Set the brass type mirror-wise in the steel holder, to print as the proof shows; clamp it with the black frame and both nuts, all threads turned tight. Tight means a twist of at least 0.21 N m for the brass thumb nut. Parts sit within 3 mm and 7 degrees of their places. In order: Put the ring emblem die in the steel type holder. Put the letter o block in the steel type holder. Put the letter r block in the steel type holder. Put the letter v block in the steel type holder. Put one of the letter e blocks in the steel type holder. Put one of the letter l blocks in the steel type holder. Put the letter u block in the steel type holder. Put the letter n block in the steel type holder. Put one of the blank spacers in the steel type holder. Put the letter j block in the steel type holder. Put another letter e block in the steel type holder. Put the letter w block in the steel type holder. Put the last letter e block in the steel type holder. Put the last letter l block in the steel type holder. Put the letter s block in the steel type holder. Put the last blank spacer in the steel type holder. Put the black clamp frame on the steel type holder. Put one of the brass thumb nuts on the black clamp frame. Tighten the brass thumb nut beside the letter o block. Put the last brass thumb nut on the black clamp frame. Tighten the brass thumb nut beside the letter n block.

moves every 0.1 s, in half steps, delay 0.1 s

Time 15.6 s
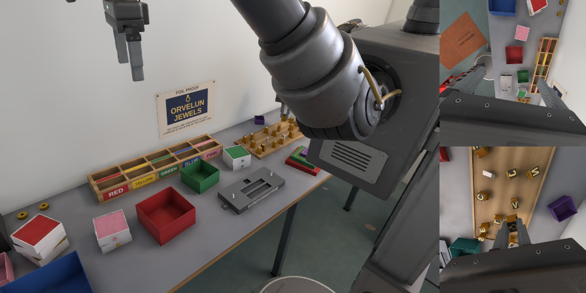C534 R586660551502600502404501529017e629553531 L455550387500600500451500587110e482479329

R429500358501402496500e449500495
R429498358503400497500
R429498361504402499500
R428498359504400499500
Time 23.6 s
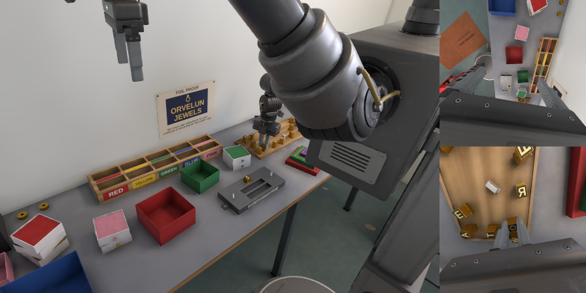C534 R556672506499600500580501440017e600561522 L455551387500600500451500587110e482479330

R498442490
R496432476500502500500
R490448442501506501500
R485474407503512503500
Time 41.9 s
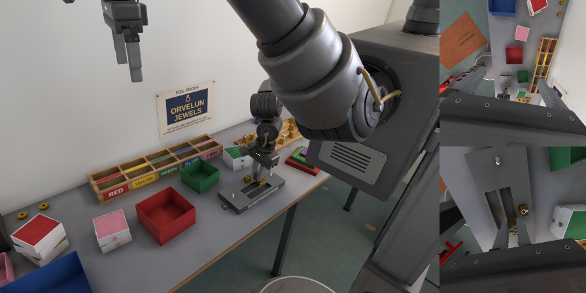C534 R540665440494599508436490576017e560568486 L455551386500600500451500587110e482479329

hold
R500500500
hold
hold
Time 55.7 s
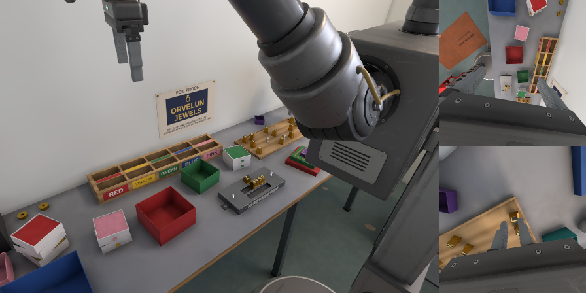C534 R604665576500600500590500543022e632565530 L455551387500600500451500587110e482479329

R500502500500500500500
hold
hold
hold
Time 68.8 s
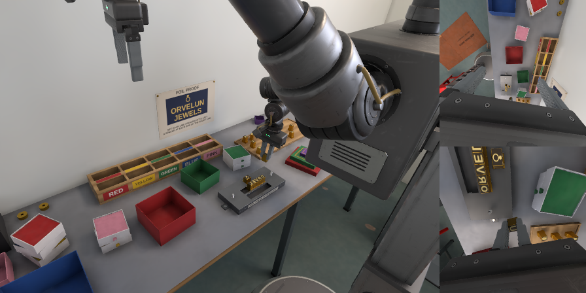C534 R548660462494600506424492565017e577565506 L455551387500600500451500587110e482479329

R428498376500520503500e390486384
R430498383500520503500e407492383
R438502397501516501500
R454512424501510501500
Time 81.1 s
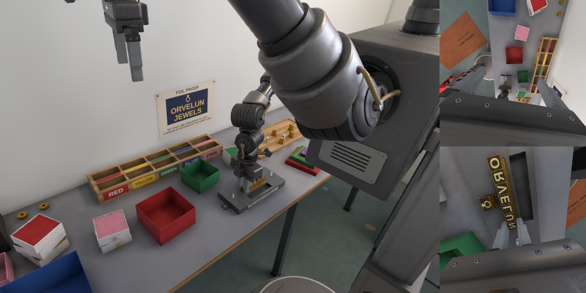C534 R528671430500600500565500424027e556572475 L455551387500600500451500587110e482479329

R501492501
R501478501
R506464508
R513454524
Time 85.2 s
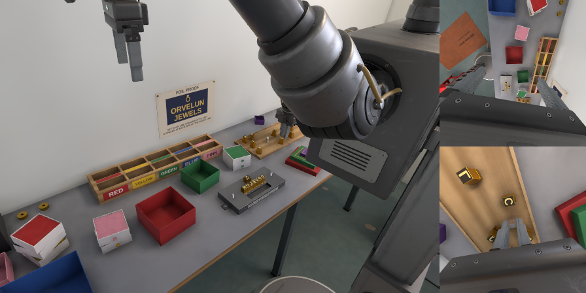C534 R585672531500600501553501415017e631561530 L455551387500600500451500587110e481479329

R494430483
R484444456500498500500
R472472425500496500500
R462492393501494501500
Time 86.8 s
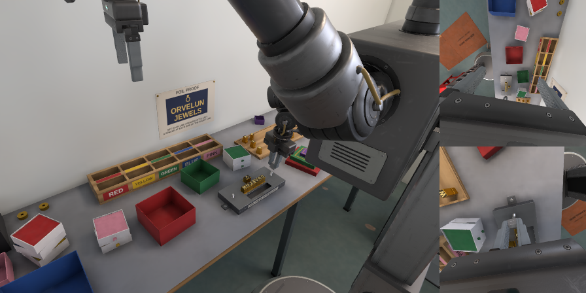C534 R556661450494600507563510423017e566564495 L455551387500600500451500587110e482479330

R481524448
R493532479
R499530496
R501520501
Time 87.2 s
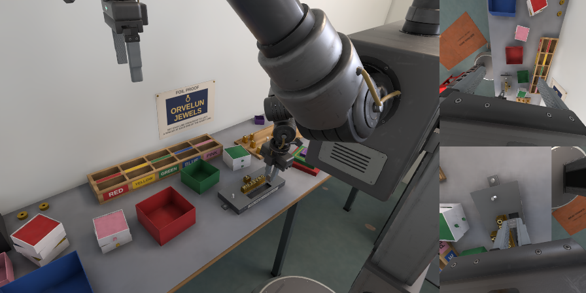C534 R552665440494599508564510424017e562569488 L455551387500600500451500587110e482479330

hold
hold
hold
hold
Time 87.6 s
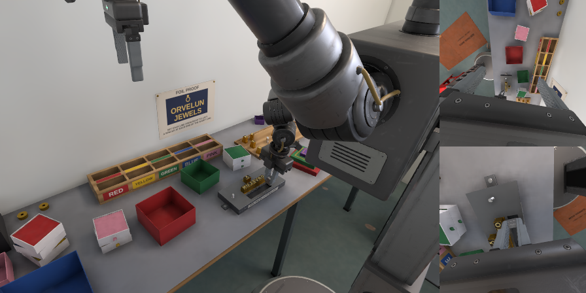C534 R552667440493599508564510424017e562570488 L455551387500600500451500587110e482479329

hold
R499504501
R497508500
R499510499
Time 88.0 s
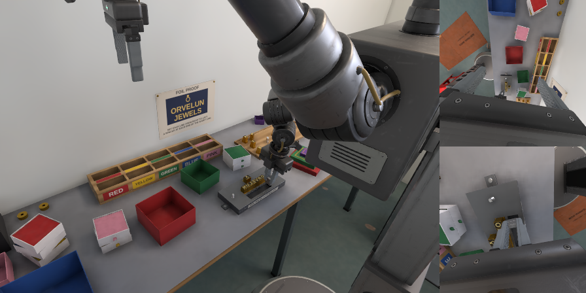C534 R552668440493600507564510424017e563570488 L455551387500600500451500587110e482479329

R501508499
R504512501496500496500
R504514504490500490500
R503516506487500490500
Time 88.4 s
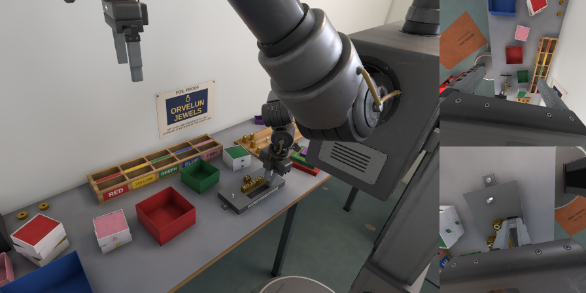C534 R553670441496600505565506424017e564572490 L455551386500600500451500587110e482479329

R503512506489500492500
R503508503
hold
R500500500
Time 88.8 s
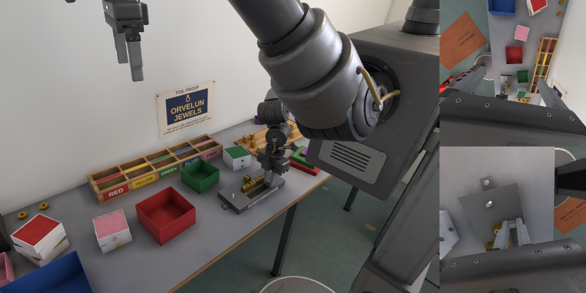C534 R553672441500600500565500424017e567573493 L455551387500600500451500587110e482479329

hold
hold
R500500500500500500510
R500500500500500500506
hold
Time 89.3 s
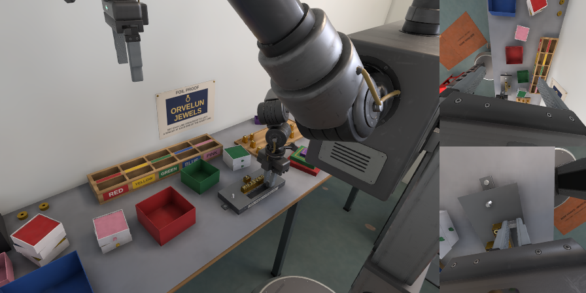C534 R553672441500600500565500424017e567573493 L455551387500600500451500587110e482479329

hold
R501492501
R501478501
R503462508500506500500
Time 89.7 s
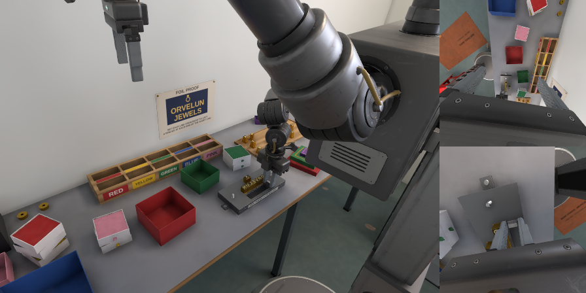C534 R553671441500600500565500424023e567573493 L455551387500600500451500587110e482479330

R504452524500518500500
R512458554500542500500
R521476590500570500500
R529494619500592500500
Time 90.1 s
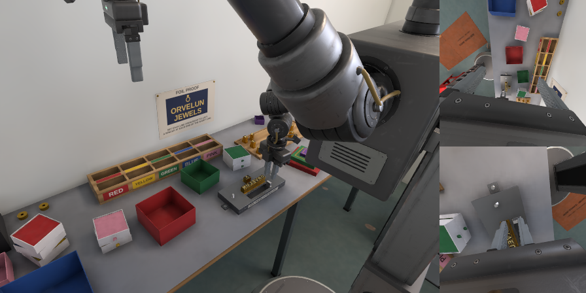C534 R554663448500600500550500413023e572566502 L455551386500600500451500587110e482479329

R534500637500606500500
R535500644500612500500e618484588
R535500647500614500500
R534500645500614500500
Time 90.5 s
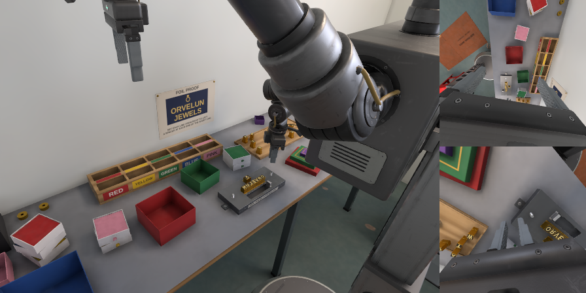C534 R560663474500600500481500402023e594563519 L455550387500600500451500587110e482479329

R534500645500614500500
R534500645500614500500
R534500645500614500500
R534500645501614499500e578490521
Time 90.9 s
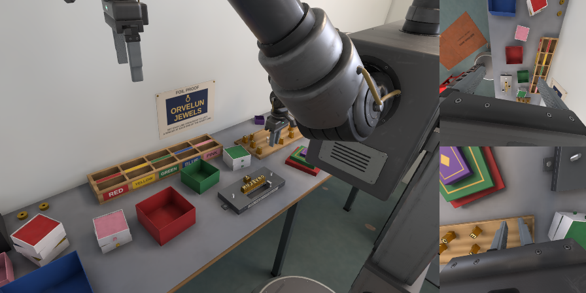C534 R566662499500600500424500435023e611563526 L455551387500600500451500587110e482479329

R534500645501616499500e562494514
R531502637503608500500e548500508
R528510620501594501500e533510504
R522514592501572501500
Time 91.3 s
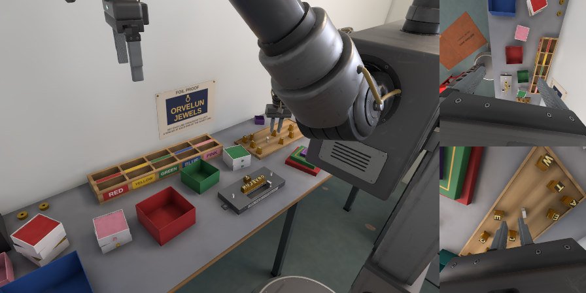C534 R572663526500600499400500505023e624562529 L455550387500600500451500587110e482479329

R515514556500544500500
R506510525501520499500
hold
hold
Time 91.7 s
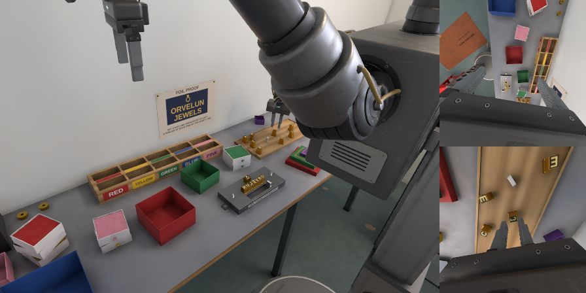C534 R575665540500600499408500539023e626564529 L455550387500600500451500587110e482479329

R500500500
hold
hold
R499514499499502501500
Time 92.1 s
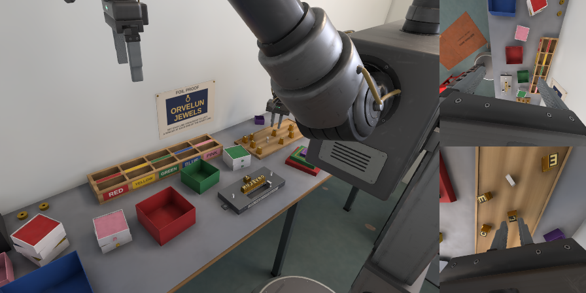C534 R575665540500600500408500540023e626564529 L455551387500600500451500587110e482479329

R499526499
R500536497
R501534499
R500524500
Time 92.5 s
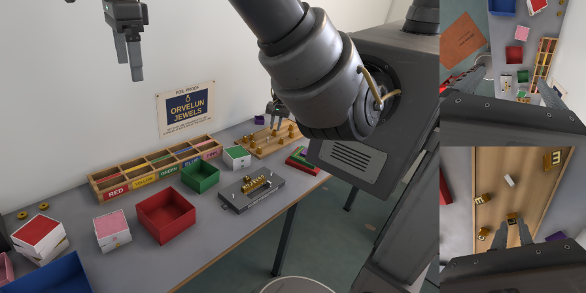C534 R575671540500600499409500540023e624568528 L455551387500600500451500587110e482479329

R500510500500500500477
hold
hold
hold
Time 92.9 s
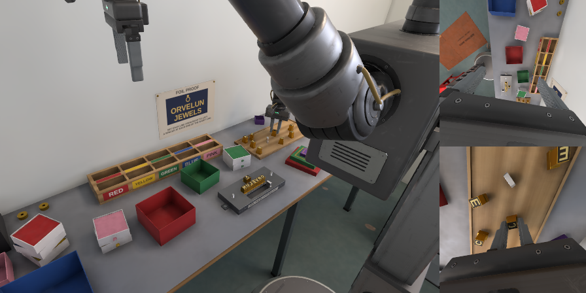C534 R575673540500600499409500540018e624569528 L455551387500600500451500587110e482479329

R500496500
R500482500
R499464499
R497442492500494500500
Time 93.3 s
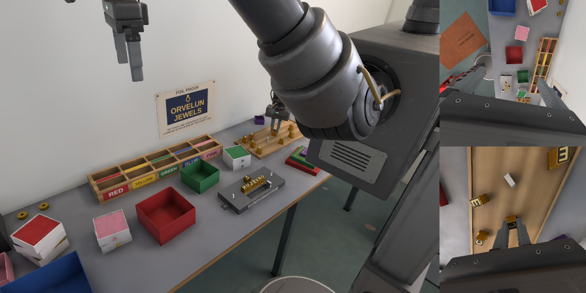C534 R575672540500600499408500540017e624568528 L455551387500600500451500587110e482479329

R494430475500482500500
R487446445501458499500
R478472408500432497500
R469494377500406494500e448490493
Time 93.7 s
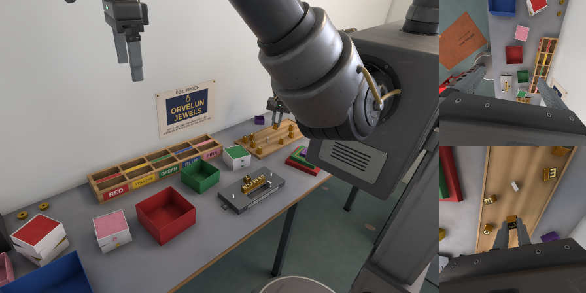C534 R574660533500600500403500524017e625561529 L455550387500600500451500587110e482479329

R465500359500392494500e431494488
R463500352500388494500e416494482
R463500352501388496500e404502473
R463500352501386496500e391504463
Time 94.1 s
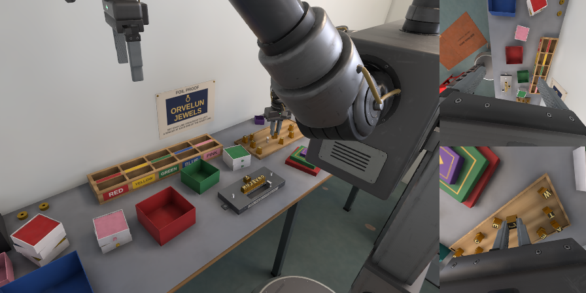C534 R567660506503600502411504455017e610560526 L455551387500600500451500587110e482479329

R463500352501386496500e379506449
R463500352503388497500
R461498352504388499500
R460500349504386499500
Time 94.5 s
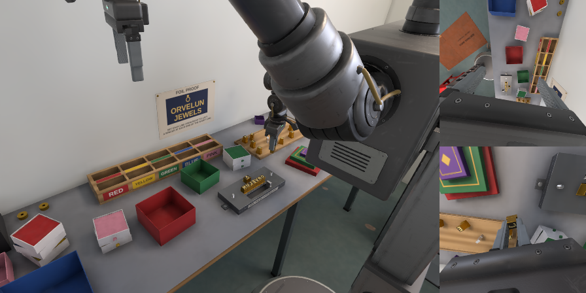C534 R560660478502600507467507406017e586562514 L455550387500600500451500587110e482479330

R460498349503386500500e370494392
R463498357503392500500e380486382
R468500373503402500500e401486389
R474512401501426501500
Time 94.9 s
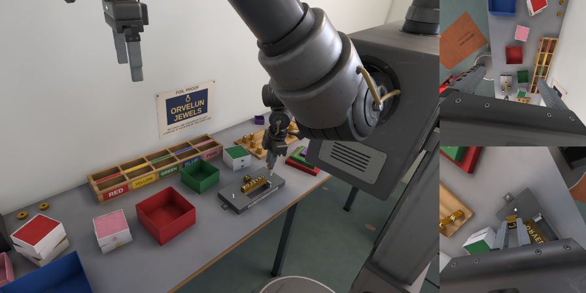C534 R553660450497600509539510408017e563561493 L455551387500600500451500587110e482479330

R482524438501452501500e470530448
R494530472499478501500e496538479
R498532490e504534493
R501520501e506520500
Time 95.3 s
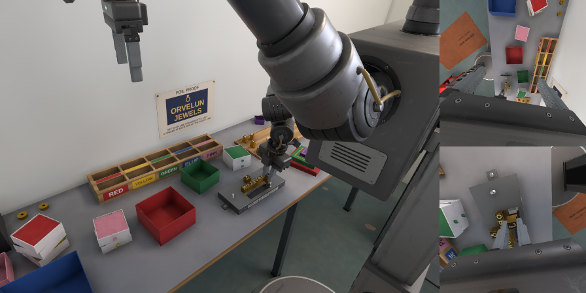C534 R550664438494599508564510424017e560565486 L455551386500600500451500587110e482479329

Re503510500
R500500500500500500500
hold
hold
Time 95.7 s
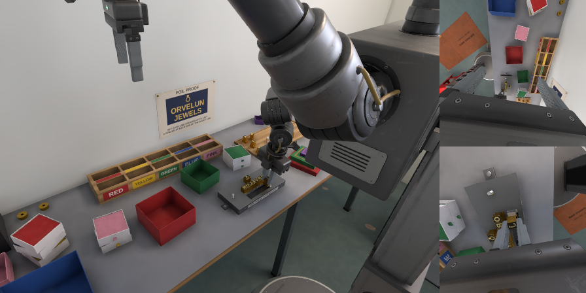C534 R550666439493599508564510424017e560568486 L455551387500600500451500587110e482479330

hold
R500504500
R500510497
R501512496
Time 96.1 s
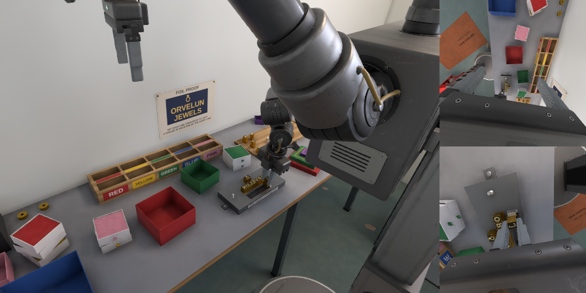C534 R550667439493599508564510424017e560568486 L455551387500600500451500587110e482479329

R503510497
R501510501496500496500
R501512504490500490500
R501514504487500490500
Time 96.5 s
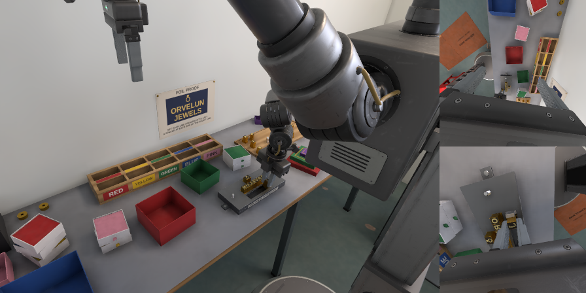C534 R550669438495600506564508424017e562570487 L455551386500600500451500587110e482479329

R501512504490500493500
R500508503494500497500
hold
R500500500
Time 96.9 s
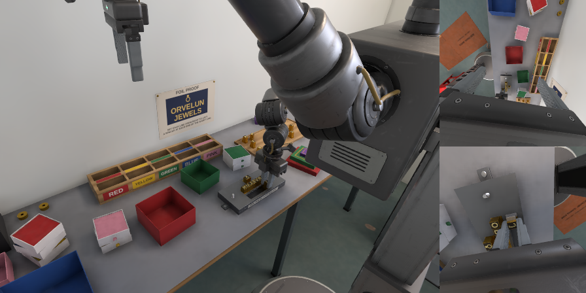C534 R550671439500600500565500424017e564572490 L455550387500600500451500587110e482479329

hold
hold
R500502500500500500510
R500502500500500500505
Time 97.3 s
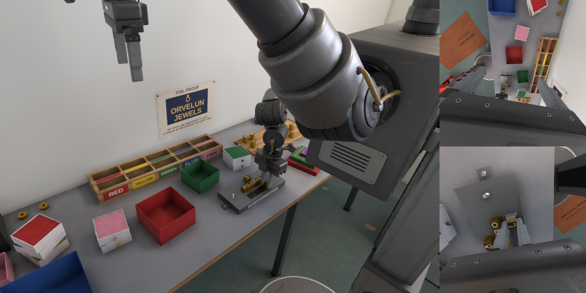C534 R550671439500600500565500424017e564572490 L455551387500600500451500587110e482479329

hold
hold
hold
hold
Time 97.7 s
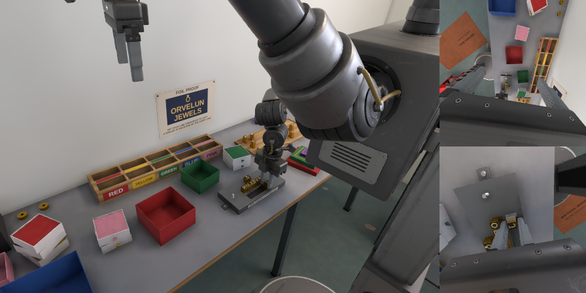C534 R550671439500600500565500424022e564572490 L455551387500600500451500587110e482479329

R501490501
R501476501
R500462511500504500500
R500456528500510500500
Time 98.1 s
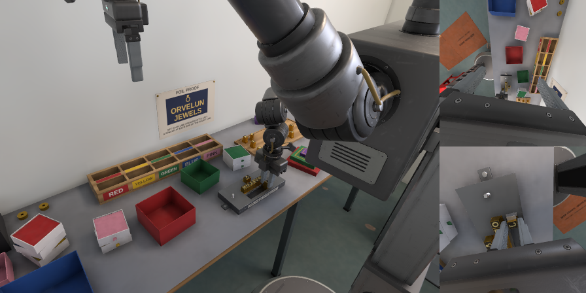C534 R550670439500600500565500424022e564570490 L455551387500600500451500587110e482479329

R499462561500522500500
R497478598500536500500
R495494627499546499500
R496500644499552499500
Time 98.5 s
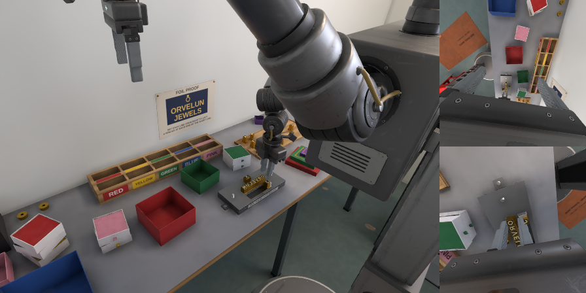C534 R550663449500600500554500416022e569564499 L455551386500600500451500587110e482479329

R497500651500554500500
R496500650500556500500
R494500649500556500500
R494500649500554500500
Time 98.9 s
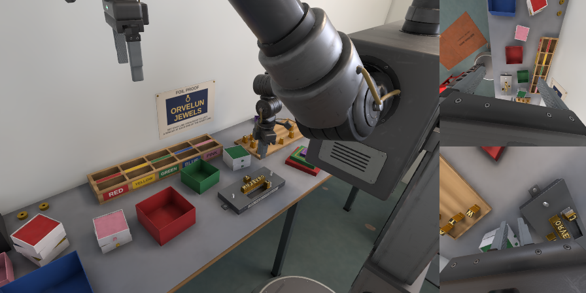C534 R549663478500600500521500402022e585561514 L455550387500600500451500587110e482479329

R496498653501554501500e553484532
R494500651501554501500e540492522
R494502643503552500500e527498512
R497510623501546499500e511512503
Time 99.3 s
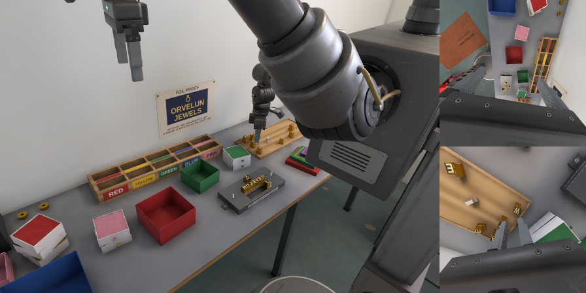C534 R547663507500600500484500401022e596559521 L455550387500600500451500587110e482479329

R498512593500534500500e501510499
R498514559501522501500e497514497
R499512527501510501500
hold
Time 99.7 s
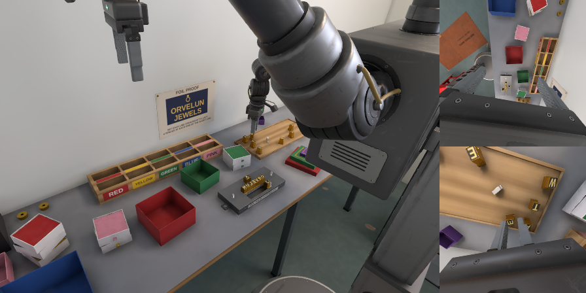C534 R547665526500600499461499408022e597561521 L455551387500600500451500587110e482479329

hold
R500500500
hold
hold
R500514500
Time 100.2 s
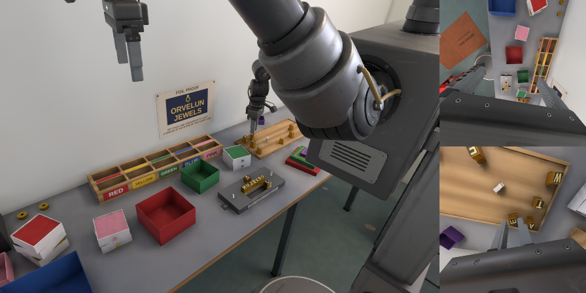C534 R547666527500600500459500409022e597562521 L455551387500600500451500587110e482479329

R503528500
R503538500
R501534501
R500522500
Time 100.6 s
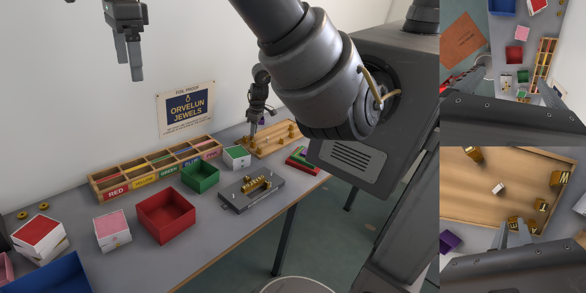C534 R547672528500600500459500409022e596566519 L455551387500600500451500587110e482479329

R500508500500500500478
hold
hold
hold
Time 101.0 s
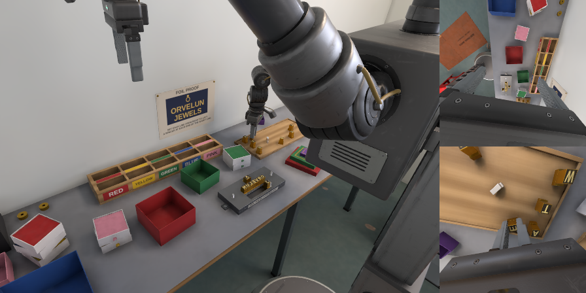C534 R547673528500600500459500409017e596567519 L455551387500600500451500587110e482479329

R500496500
R500482500
R500464497
R498442490500506500500
R500430475500516500500
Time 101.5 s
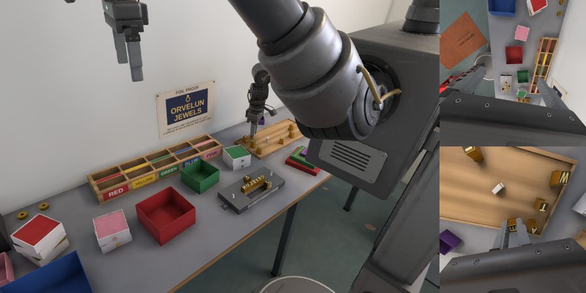C534 R547667527500600500458500409017e597563520 L455551387500600500451500587110e482479329

R502446441497538500500
R501474402497560500500
R500496368496580501500
R497500352497592503500e489534489
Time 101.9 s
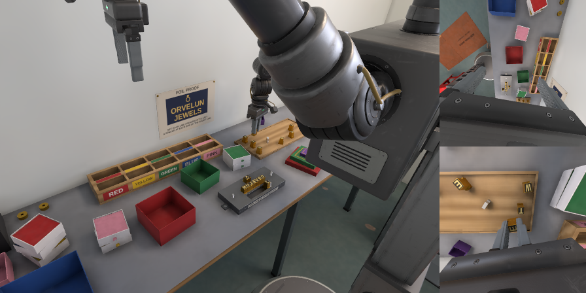C534 R547660511499600499430498429017e600562522 L455550387500600500451500587110e482479329

R497500343497598506500e479540482
R499500342497600506500e462542471
R499500342497600506500
R499500342499602504500
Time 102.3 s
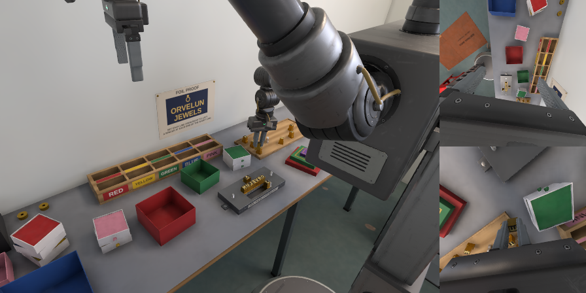C534 R547660481494600500401494486017e594570517 L455550387500600500451500587110e482479329

R497500346499598504500e402514432
R497500354499594504500e382482415
R500498360501592504500e368452398
R502498364500588503500e369448374
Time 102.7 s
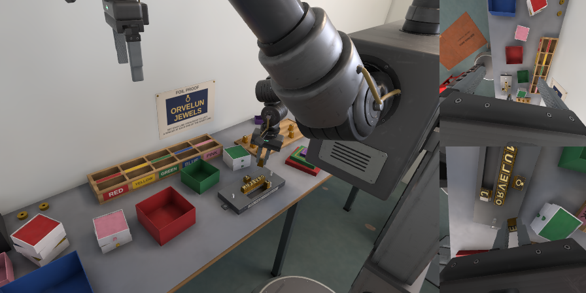C534 R546660455492600503409492540017e579572506 L455551387500600500451500587110e482479330

R502508395501570501500e401468389
R502520429501550501500e444504420
R501530465500528500500e480526458
R501532487e497528483
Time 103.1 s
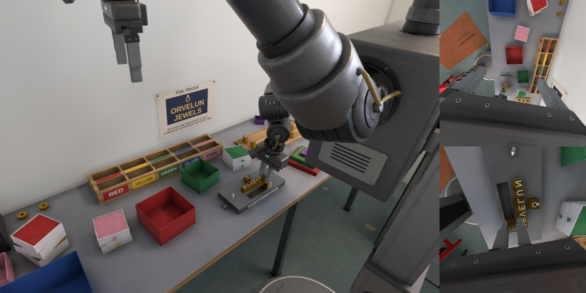C534 R547663436493599508435489575017e559568484 L455551386500600500451500587110e482479329

R500524500
R501512501
hold
hold
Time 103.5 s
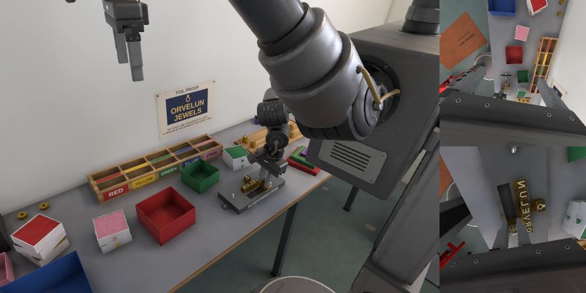C534 R547667436494599508435490576017e560570484 L455551387500600500451500587110e482479330

R500498500
hold
hold
hold
